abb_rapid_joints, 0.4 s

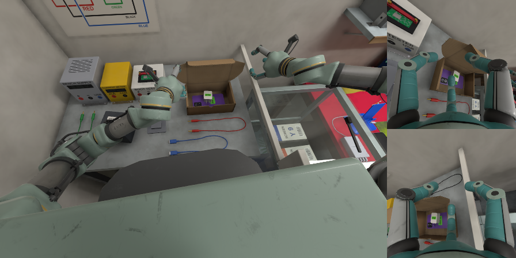R joints 77 71 -102 111 23 -35 -117, 589 -365 188, 84 16 -53, -40 -49 -78, 59, tips 0 -37 147, 33 19 146, -33 19 146. L joints 42 18 -65 121 27 -100 -109, 540 -19 190, 84 -27 -47, 34 -41 85, 60, tips 0 38 147, 33 -19 147, -33 -19 147. Torso joints 493. Base. Head -10 62. Camera 88 -13 649, 45 -8 -89, -17 -99 0
T_ROB_R: MoveAbsJ [77.2,71.5,-102.2,111.4,22.7,-35.5,-117.2], vmax, fine, tool0;
T_ROB_R: g_MoveTo 59.2;
T_ROB_R: Set_thumb [0.0,-37.4,146.8];
T_ROB_R: Set_index [32.6,19.0,146.4];
T_ROB_R: Set_middle [-32.6,18.7,146.4];
T_ROB_L: MoveAbsJ [41.9,17.7,-65.5,120.9,26.8,-99.5,-109.5], vmax, fine, tool0;
T_ROB_L: g_MoveTo 60.4;
T_ROB_L: Set_thumb [0.0,37.8,146.7];
T_ROB_L: Set_index [33.4,-19.0,146.7];
T_ROB_L: Set_middle [-33.2,-19.3,146.9];
Set_torso [493.3];
Set_base [0.0,0.0,0.0];
Set_head [-9.6,62.4];

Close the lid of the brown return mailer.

T_ROB_R: MoveAbsJ [78.2,66.7,-102.4,103.6,23.7,-32.3,-119.4], vmax, fine, tool0;
T_ROB_R: g_MoveTo 59.4;
T_ROB_R: Set_thumb [0.0,-37.7,146.8];
T_ROB_R: Set_index [32.4,18.9,146.6];
T_ROB_R: Set_middle [-32.7,19.0,146.6];
T_ROB_L: MoveAbsJ [54.5,24.3,-68.1,105.0,34.0,-77.4,-125.7], vmax, fine, tool0;
T_ROB_L: g_MoveTo 60.0;
T_ROB_L: Set_thumb [0.0,37.7,146.7];
T_ROB_L: Set_index [32.9,-19.5,146.6];
T_ROB_L: Set_middle [-33.0,-19.6,146.8];
Set_base [0.1,0.0,0.0];
